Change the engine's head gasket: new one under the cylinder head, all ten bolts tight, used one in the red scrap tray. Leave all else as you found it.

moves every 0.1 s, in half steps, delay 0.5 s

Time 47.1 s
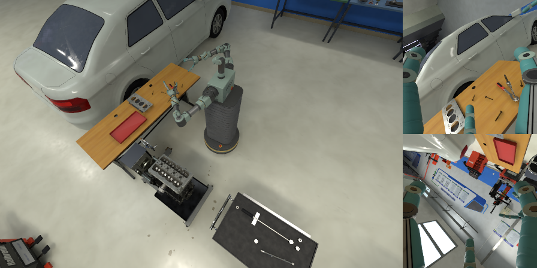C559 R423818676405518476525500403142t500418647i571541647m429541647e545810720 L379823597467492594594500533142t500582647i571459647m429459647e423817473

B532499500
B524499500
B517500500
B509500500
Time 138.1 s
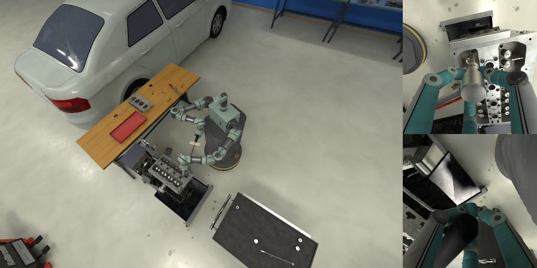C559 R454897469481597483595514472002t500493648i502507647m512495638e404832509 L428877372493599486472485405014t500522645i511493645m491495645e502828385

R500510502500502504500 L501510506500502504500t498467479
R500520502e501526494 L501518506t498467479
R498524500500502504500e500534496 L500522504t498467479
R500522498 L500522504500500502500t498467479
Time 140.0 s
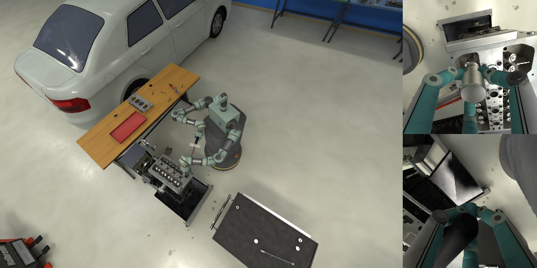C559 R453904468478596483594517471002t500493648i502507647m512496638e404840508 L427884372491599486473484405014t500522645i511493645m491495645e503833383

R500506500 L501506506t498467479
R500508500 L500506504t498467479
L501504506t498467479
R502502502 Lt498467479
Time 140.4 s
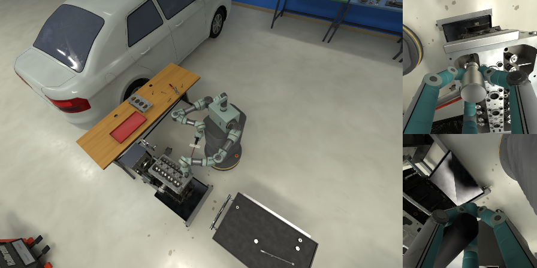C559 R453906468478596482594516471002t500493648i502507647m512496638e404842508 L427886372491599486473484405014t500522645i511493645m491495645e503834383

Lt498467479
Lt498467479
Lt498467479
Lt498467479i471524472
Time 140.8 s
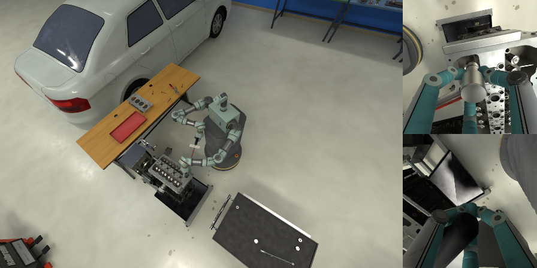C559 R453908468478596482594517471002t500493648i502507647m512496638e404844508 L427888371491599486473484405014t500522645i511493645m491495645e503836383

R488494505500496500500 L501496506500498502500t498467479
R469492511502490500500 L501496506500492502500t498467479
R453492515502486500500 L501496506502488502500t498467479
R445492516502484502500 L501496506502486502500t498467479
R445492514500486500500t500499499i505495499m483505509e476532579 L503496506502486502500t498467479
R443494512500488500500i503493498m482507508 L503496506500486502500t498467479
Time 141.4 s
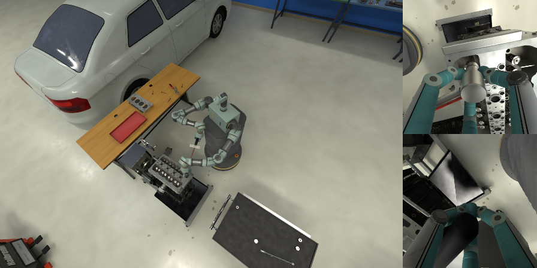C559 R453909468478596482594517471002t500493648i502507647m512496638e404845508 L427888371491599486473484405014t500522645i511493645m491495645e503836383

R445496510500492500500t500495500i505492498m476507509 L502496504500486502500t498467479
R445496508498494500500m473504509 L502496504500488502500t498467479m530521472
R446494506498494500500t500497500m471501510 L504496504500490502500t498466478m529521472
R444492502498496498500m478494506 L504496504500490500500t498466478
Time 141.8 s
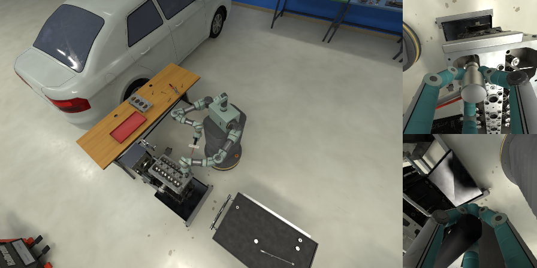C559 R448909469479596482596517479003t500495647i503511648m512500639e400847516 L426888371490599486478484404014t500522645i512494645m492495645e502836384

R446492500500498498500i499496499m485480503 L504496504500490500500t498466478i470521472m528521473
R443492498500502496500m490474501 L504496504500488500500t498466478
R441490498500502496500m495469500 L504496504500488500500t498466478
R438490498499504494500m498465499 L504496504500488500500t500467481i463518467m532519466
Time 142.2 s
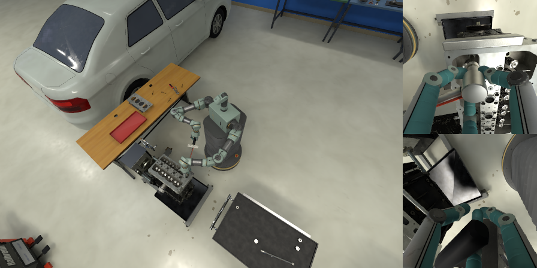C559 R442908471480596482598518488016t500491647i511520650m500516644e398850524 L426888371490598486485485402014t500523645i513495645m493495645e502836384

R433490497499506494500m500461497 L504496504500488500500
R431492497499506494500m502457495 L504496504500488502500
R427492498497508492500m504454494 L502496504500488502500i467519469m528524468
R423494498499508492500m504451492 L489488507500490504500t500472483i471513474m518525477
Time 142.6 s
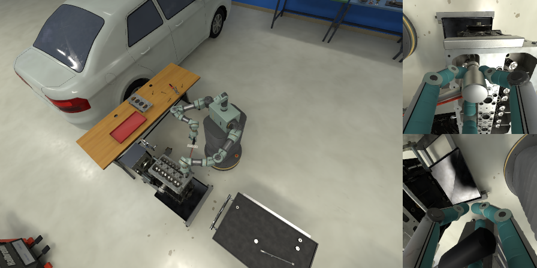C559 R437908472479596480598521496021t500490647i509506647m485532649e397852530 L426888372490599486490485402015t500524645i513496645m493495645e502836384

R420494500499508490500m504448491 L483486508502492502500t500475484i474507478m517525479
R420494500499506492500m503445489 L483486508502494504500
R424494500499506492500m503445488 L483486508502494504500m516526479
R426494500499506492500m503445488 L483486508503494506500i474508477m521521476
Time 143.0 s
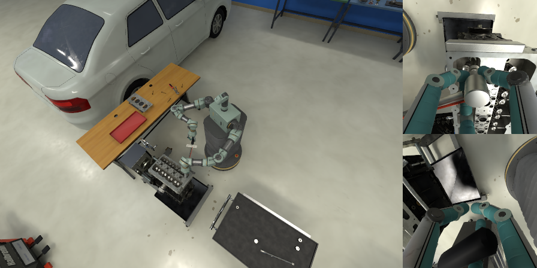C559 R434907472478595480597523503021t500490647i509506647m487532648e396853534 L428889371491599486496485401006t500519644i505500641m502492640e502836384

R421492498499504492500m503445487 L483486508502494504500
R417492499501502492500m503446486 L481486508505492506500
R411490499501500494500m503446486 L481486508505492506500
R409490497501500494500m502447486 L481486508505490506500
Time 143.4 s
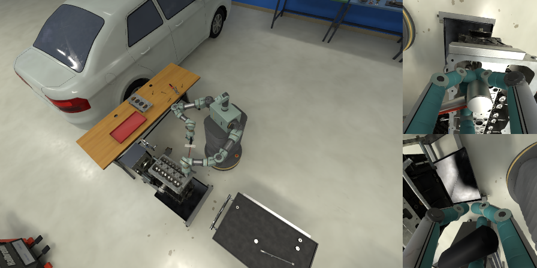C559 R428907472479595479597523507017t500490647i509506647m494529647e396854540 L429890371492598485503485401005t500516643i504505639m503492639e502835384

R405490496502498496500m502447486 L481486508503490506500
R399488494502496496500m502448486 L481486506503488506500
R392486491502494496500m501448486e502512520 L481486506503486508500
R390486487502492496500m500449486e501510514 L481486506505484508500
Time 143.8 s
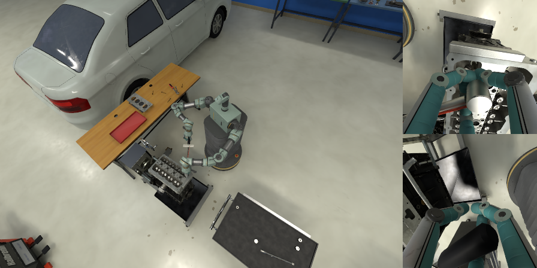C559 R423906471480595478597523512015t500490647i509506647m499526646e396856544 L429890371492598484508485401005t500516643i504505639m503492639e501835384

R386486486502490496500 L481486506505484508500
R383484482502488498500m497450487 L480486504505482508500
R379482476502486498500m496451487 L480484504503482508500
R376480473504486500500 L480484504503480510500
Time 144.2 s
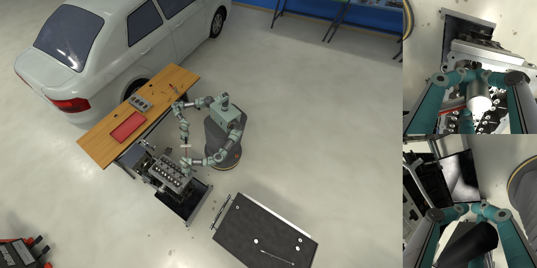C559 R414905470480596478595524519013t500490647i509506647m502523644e396856548 L429890371493599484517486402005t500516643i504505639m503492639e501835385

R374478467504484500500m495452489 L480486504503478510500
R375478461504482500500m494454489 L480486502503478510500
R376476453504480500500m493455490 L480484502503476510500
R376474445504478500500 L482484502503474510500
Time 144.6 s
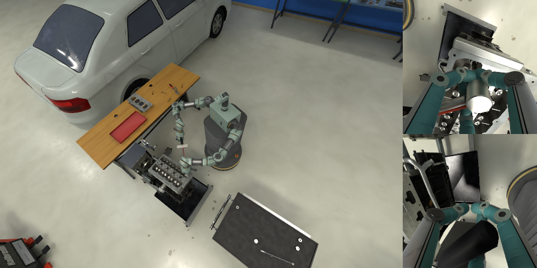C559 R401904468482596477592525530012t500490647i509505647m505521643e396859550 L428890371493599485528488405005t500516643i504505639m503492639e501834385

R385474442504480500500m493459491 L482484500503476510500
R400476444504482498500m493461491 L482484500503480510500
R423480452504486498500m493463491 L484484498501484508500
R442482460502490498500m494467491 L484484498501490508500
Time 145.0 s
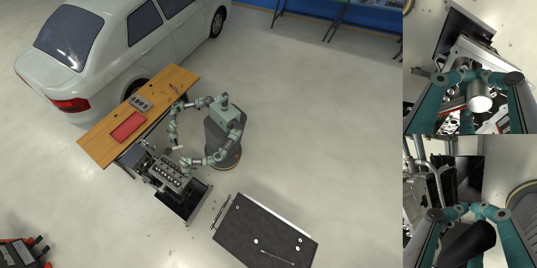C559 R385901463483595476586526543009t500490647i509505647m504518643e396859546 L428890371493599485543490410005t500516643i504505639m503492639e501834385

R462484468502496498500m495471491 L484484498499496508500
R478486478i499500499m494474491
Rm494476492 L486484497499504506500
Rm493477493
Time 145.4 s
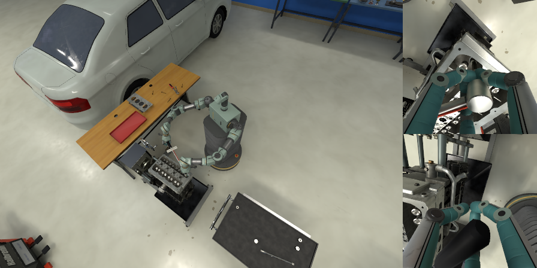C559 R368899455485596475578527557003t500490647i511504647m499508644e397858534 L427890372493599486558493419005t500517643i504506639m503493639e501833385

Rm493478494
Rm492478495 Lt500476485i475509478m521519477
R501490492502508496500m492479495 L486486497t500488494i487504491m511510491
R508492497501512494500m492480496 Lt500501500i499500500m501500500
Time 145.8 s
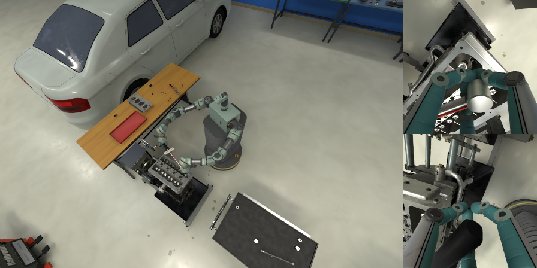C559 R361898450486596475573527563003t500487648i509505647m495499644e398857527 L427890372493599486564494423005t500517643i504506639m502493639e501833385

R516494502499514494500m492480496 Lt500501500i501499500m499499500
R521496506499514494500m491481496 Lt500501499i501498500m498499500
R519496504499512494500 L492490497t500499498i499497499m496499500
Rm492484496 Lt500503499i508488502m484494503
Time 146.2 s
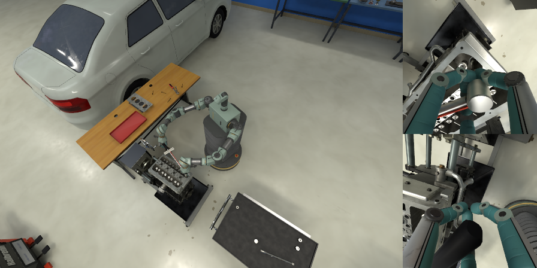C559 R361897450486596475573527563004t500488648i509505646m493499645e398857527 L427890372493599487564494424006t500517643i504506639m503493639e501832385

Rm493486497 L498494498500506502500t500505500i511484503m476494505
Rm493488497 L502494500t500507501i513482503m476496505
Rm494490498 L506496499500506500500t500506501i508488503m487499504
Rm495491498 L506496497t500503501i502494502
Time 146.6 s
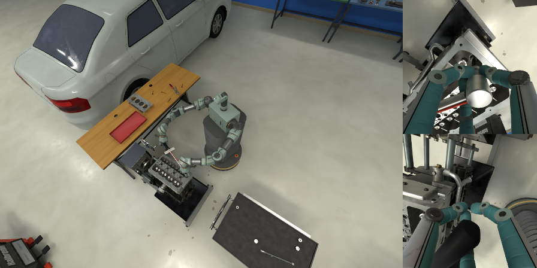C559 R363898453485596475576527559006t500488648i509505646m490496645e397858531 L426889371492599486563494423018t500526646i513506642m501490640e501832385

Rm496492498 L506498497500504500500t500498501
Rm497493498 Lt500494500m500501500
Rm497494499
Rm497494499
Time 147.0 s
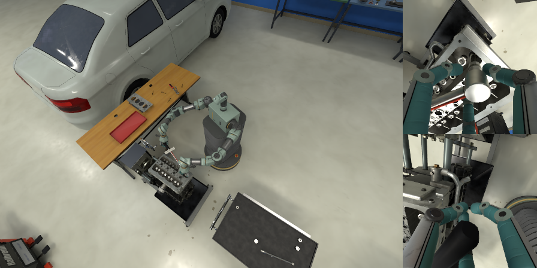C559 R364899453486596475577527558008t500488647i509505646m487495646e397857532 L425888371491599486561495421044t500533646i525488645m476485646e501832385

Rm497495499
Rm497495499
Rm498495500
Rm498495500 L504498498
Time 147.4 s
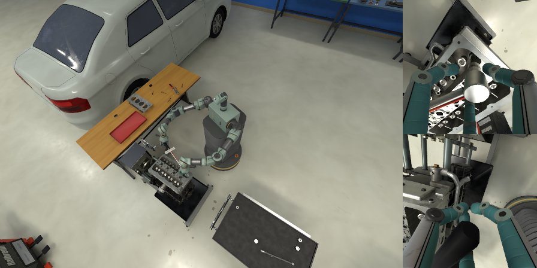C559 R364898453486596475577527558006t500489647i509505646m488497646e397857532 L425888371490599486560495420042t500530647i524486646m476486647e502832384

Rm499496500 L506498495
Rm499496499
Rm499496499
Rm499495499
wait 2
